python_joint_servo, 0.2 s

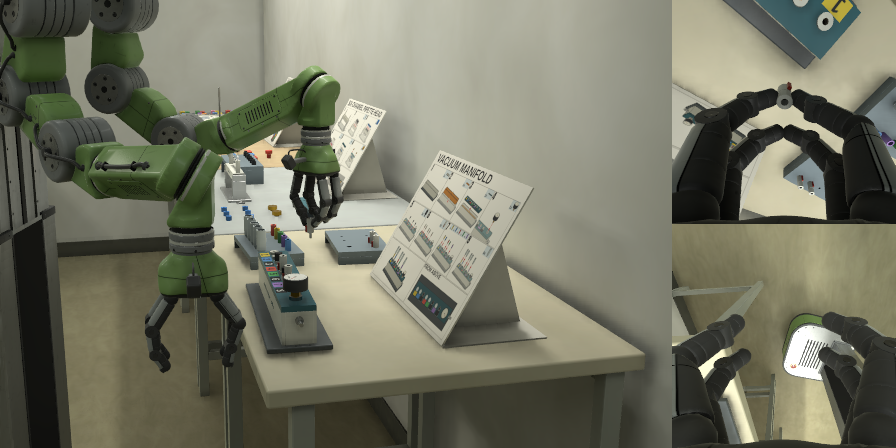R joints 43 -26 79 45 139 120 -99, 367 -462 934, 0 0 -100, -96 -27 0, 68, tips 18 -42 146, 18 42 146, -18 42 146, -18 -42 147. L joints -13 -7 50 74 111 158 86, 481 107 996, 0 0 -100, -79 62 0, 8, tips 18 12 147, 18 -12 147, -18 -7 144, -18 7 145. Torso joints 823. Base. Camera 634 -1548 1384, -7 97 -23, 100 7 0
right.servo_j([0.744, -0.457, 1.371, 0.782, 2.425, 2.092, -1.730])
right.gripper.move(0.068)
right.move_thumb(0.018, -0.042, 0.146)
right.move_index(0.018, 0.042, 0.146)
right.move_middle(-0.018, 0.042, 0.146)
right.move_ring(-0.018, -0.042, 0.147)
left.servo_j([-0.221, -0.128, 0.873, 1.292, 1.943, 2.756, 1.499])
left.gripper.move(0.008)
left.move_thumb(0.018, 0.012, 0.147)
left.move_index(0.018, -0.012, 0.147)
left.move_middle(-0.018, -0.007, 0.144)
left.move_ring(-0.018, 0.007, 0.145)
torso.move(0.823)
base.move(0.000, 0.000, 0.000)

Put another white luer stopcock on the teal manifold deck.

left.servo_j([-0.347, -0.144, 0.902, 1.296, 1.888, 2.824, 1.564])
left.gripper.move(0.000)
left.move_thumb(0.018, 0.006, 0.144)
left.move_index(0.018, -0.002, 0.143)
left.move_middle(-0.018, -0.003, 0.143)
left.move_ring(-0.018, 0.003, 0.143)
